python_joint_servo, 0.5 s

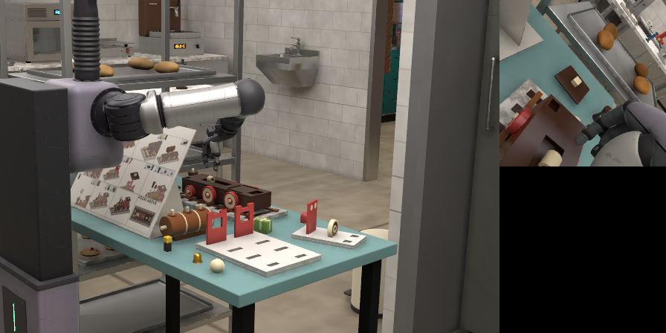R joints 103 34 68 98 -58 -42 -38, 471 33 115, 0 0 -100, 7 100 0, 17, tips 13 19 105, 13 61 105, 6 37 63, -8 34 55. Torso joints 829. Base. Camera -897 -1679 615, 65 73 -22, 75 -66 2
arm.servo_j([1.799, 0.601, 1.185, 1.712, -1.016, -0.739, -0.670])
arm.gripper.move(0.017)
arm.move_thumb(0.013, 0.019, 0.105)
arm.move_index(0.013, 0.061, 0.105)
arm.move_middle(0.006, 0.037, 0.063)
arm.move_ring(-0.008, 0.034, 0.055)
torso.move(0.829)
base.move(0.000, 0.000, 0.000)

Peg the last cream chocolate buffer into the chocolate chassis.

arm.servo_j([1.718, 0.603, 1.166, 1.693, -1.025, -0.668, -0.743])
arm.gripper.move(0.013)
arm.move_thumb(0.013, 0.021, 0.104)
arm.move_index(0.013, 0.058, 0.106)
arm.move_middle(0.006, 0.037, 0.062)
